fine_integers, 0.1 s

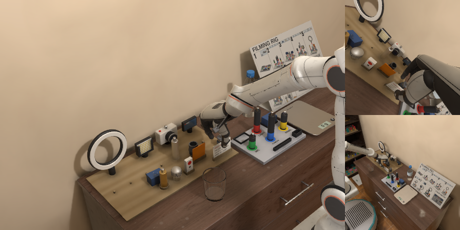R 608 -38 899, 5 -21 -98, 100 2 5, 25, tips 21 34 177, 22 100 178, 9 61 105, -14 57 94, -30 55 84. Base. Camera -320 829 1862, 67 -49 -55, -62 -78 -7
60837,-3816,89916,20780,21031,-1664,2529,2122,3404,17680,2168,10003,17817,877,6122,10466,-1423,5671,9392,-3019,5539,8434,0,0,0

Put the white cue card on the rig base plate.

60844,-3851,89954,20777,21034,-1652,2552,2117,3358,17603,2126,9947,17788,836,6177,10485,-1430,5664,9398,-2929,5513,8411,0,-3,0
